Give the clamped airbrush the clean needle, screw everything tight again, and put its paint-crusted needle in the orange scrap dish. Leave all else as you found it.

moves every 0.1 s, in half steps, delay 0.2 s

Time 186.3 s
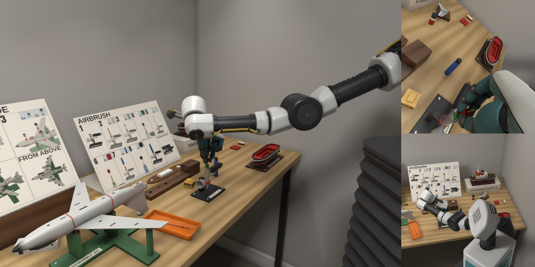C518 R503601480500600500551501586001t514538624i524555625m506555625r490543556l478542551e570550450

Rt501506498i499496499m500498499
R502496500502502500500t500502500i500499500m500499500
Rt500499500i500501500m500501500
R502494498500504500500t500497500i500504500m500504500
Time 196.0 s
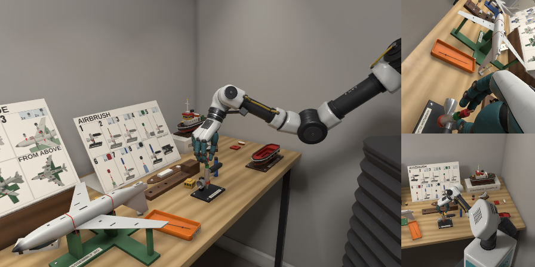C518 R503601481500600501449501414017t515531625i524563625m507563625r490540566l478539560e588568485

R502494496500436500500
R502494496500440500500
R504494499500458500500
hold
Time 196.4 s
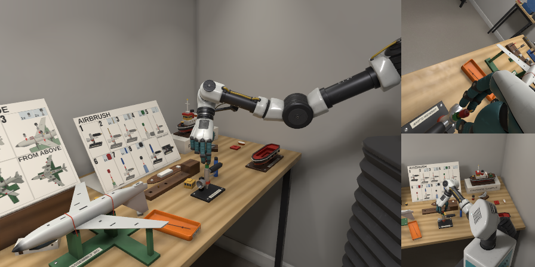C518 R503601481500600500490500400017t515531625i524563625m507563625r490540566l478539560e578557482

hold
R504496499
hold
Rt500506500i500495500m500496500
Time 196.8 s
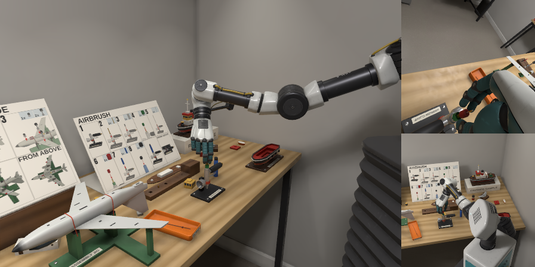C518 R503601481500600500504500400017t515531625i524563625m507563625r490540566l478539560e573549479

hold
Rt500506500i500495500m500496500
Rt500505500i500495500m500496500
Rt500500499i500495500m500496501
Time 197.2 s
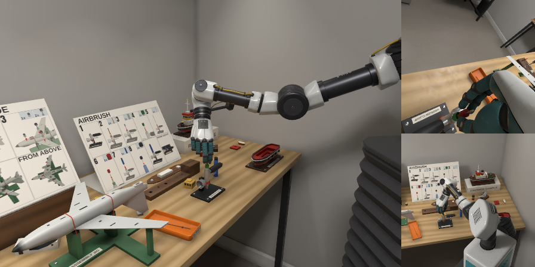C518 R503601481500600500504500400009t515535625i524559625m507560625r490540566l478539560e573549479

Ri500498500m500496501
Rt500500499i499500499m500497500
Rt500508499i499497499m499499499
Rt501513497i499494498m499498497r500500498l501501498
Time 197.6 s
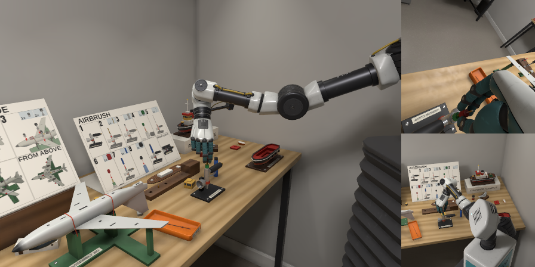C518 R503601481500600500504500400006t515535624i524556626m507556626r490540566l478539560e573549479

Rr500500497
R502496498500508500500i499494498m500497498l501501497
R502496496500530500500t501509497r500500497
R504496497500548500500i498494498r500500497l500500498
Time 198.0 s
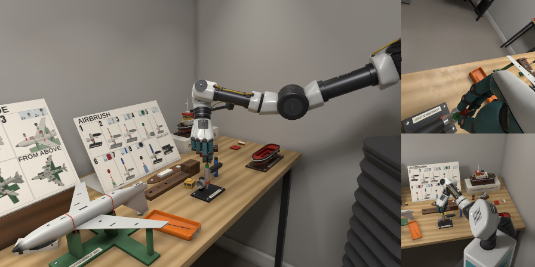C518 R503601481500600500503500400003t515538624i524555626m506556624r490540564l479540558e573549479

R504496497500558500500t501510497i498493498m500497499l500500498
R504496497500566500500t501511497m500496499r500500497l500500498
R502496496500584500500t501509497i498494498m500497499l500501498
R503496494500600502500t502509497r500501497l500501498
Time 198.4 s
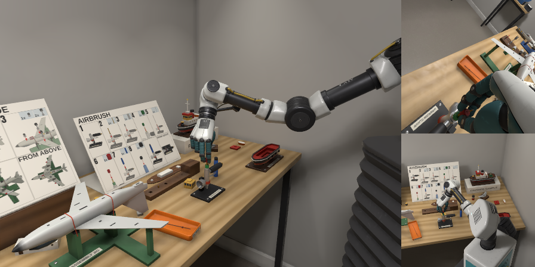C518 R503601481501600500470500404002t514538624i524555626m506555624r491540561l479540555e581560483

R503496494500612502500t502511496l500501498
R502496496500616500500t502512496i498493497m500496498l500501498
R500498496500618500500t502513496r499501499l500501498
R500498496500620500500r499501499
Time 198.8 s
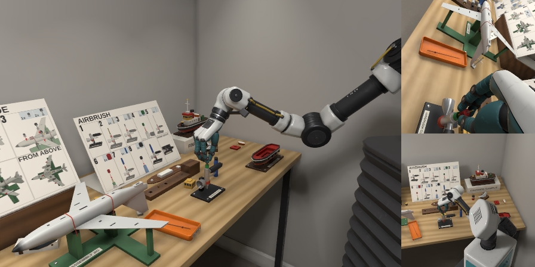C518 R504601481501600500411500455002t514538624i524555626m506555625r491541557l478541552e598578482

R500496496502622500500
R500496496502622500500
R499496496502620498500r500502499
R498496498502620498500
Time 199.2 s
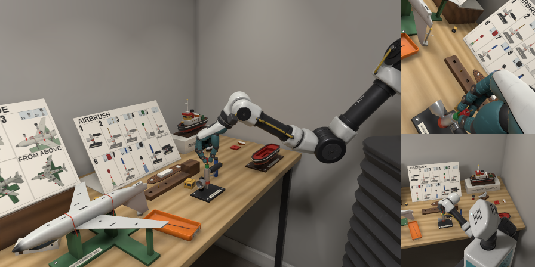C518 R503601481500600499406500535002t514538624i524555625m506555625r490541557l478542551e600583464

R498496498502620498500
R500496498502620498500
R500496498502618498500
R500496498502614498500
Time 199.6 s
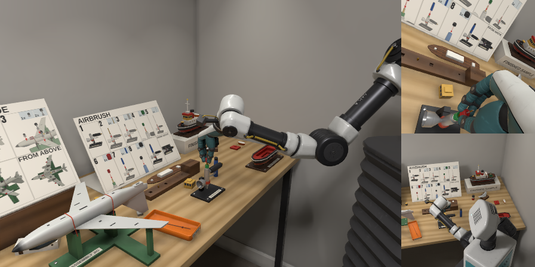C518 R503601480499600499452501588002t514538625i524555625m506555624r490543556l478542551e593579453

R500496500502598496500
R500496500500580496500
R502496500500572498500
R502494500500556498500
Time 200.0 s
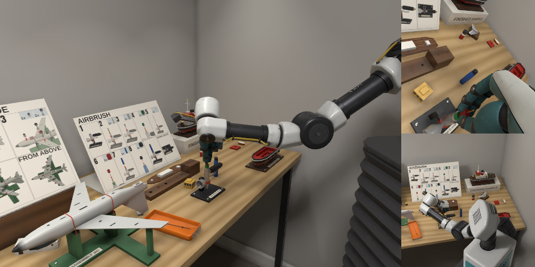C518 R503601480499600500522500597002t514538624i523554625m506555625r490543556l478542551e579564449

R504494500500530498500
hold
hold
Rt503510497i499495499m500496499
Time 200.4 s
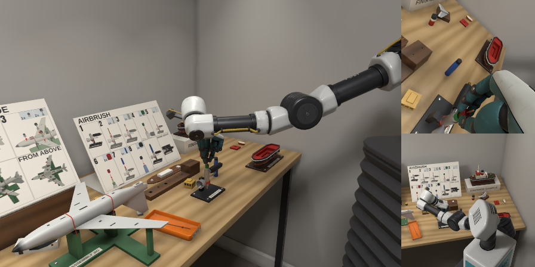C518 R503601481499600500552500586002t514538624i523554625m506556625r490543556l478542551e570549450

R504496499500502498500t501503499i500498499m500499499
Rt500499500i500501500m500501500
R502496498498502498500t500497500i500503500m500503500
R502496498498502500500t500495500i500505500m500505500
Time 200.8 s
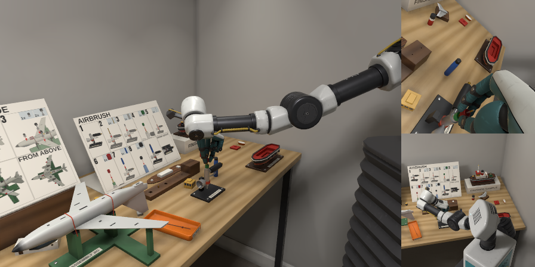C518 R503601481500600501552500585003t514537625i524555625m506556625r490543556l478542551e570549450

R502494498500500500500t501494499i500507499m500508500r500498504l501498502
R504496499500478500500t501496500i500506500m500507500r500499503l500499503
R504496497500454500500i500503500m500502501r500498507l501498506
R506498497500440500500r500500504l500499504
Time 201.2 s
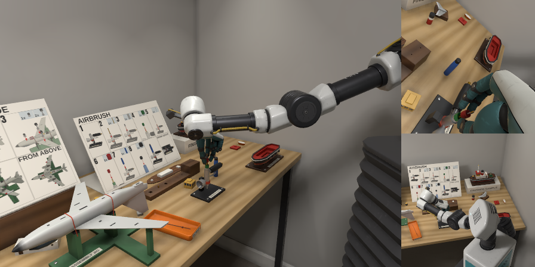C518 R502601481500600500552500585015t514532624i524561625m506562625r490542558l479541552e569548450

R504494497500430500500r500499503
R504496499502416500500m500499500r500500502l500500502
R504498499502400500500r500500502
R504498499500388500500r500500502
